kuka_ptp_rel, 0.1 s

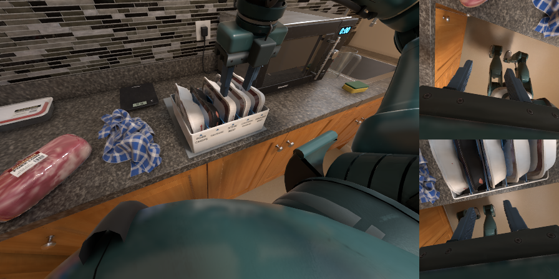R joints 133 63 -96 127 -66 99 68, 337 -238 1143, 21 -1 -98, -6 -100 0, 51. L joints 149 62 -108 120 130 -106 59, 298 258 1183, 1 0 -100, 0 -100 0, 59. Torso joints 382. Base. Head -29 49. Camera 98 -37 1307, 58 -32 -75, -48 -88 0

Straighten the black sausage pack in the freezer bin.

R: PTP_REL {A1 -1.12, A2 -0.84, A3 -0.38, A4 -0.34, A5 0.06, A6 -0.82, A7 0.40}
R: GRIP(21.3)
